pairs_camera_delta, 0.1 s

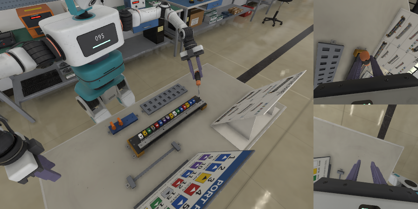R -349 224 468, 2 65 76, -73 -52 45, 40. L 248 -170 848, 29 95 14, 85 -19 -50, 33. Base. Camera 679, -1 -65 -76

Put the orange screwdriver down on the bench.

R: position x=+0 y=+0 z=+0 | L: position x=+33 y=-21 z=+36 rotation rx=-3.6 ry=-13.5 rz=-2.8 grip=-33
